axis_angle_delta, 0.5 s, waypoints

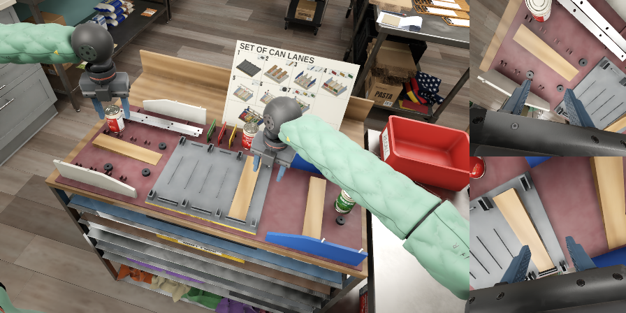R 702 -159 120, 1 1 -100, 6 -100 0, 60. L 598 285 196, 0 0 -100, 59 -81 0, 58. Camera 190 -282 756, 60 27 -75, 48 -87 7

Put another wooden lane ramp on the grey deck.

right position: -0.7 -10.8 6.7; rotation: 0.00 0.03 -1.00 19.8
left position: 1.0 4.7 -9.8; rotation: 0.01 0.00 1.00 48.0
